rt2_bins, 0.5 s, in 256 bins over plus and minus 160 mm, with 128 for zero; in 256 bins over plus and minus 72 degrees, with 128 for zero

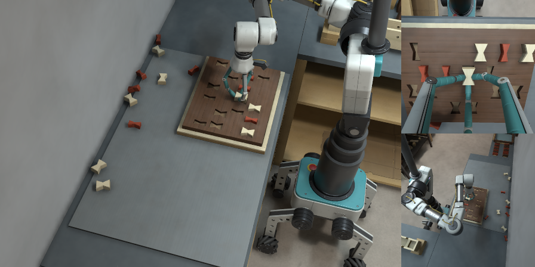R 442 58 872, 0 0 -100, 49 87 0, 17, tips 0 -14 199, 13 8 199, -13 8 199. Base. Camera 257 1370 2259, 15 -61 -78, -96 -27 2

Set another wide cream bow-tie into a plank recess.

0 128 128 122 128 128 128 252 128 131 127 125 126 127 132 126 126 128 128 128
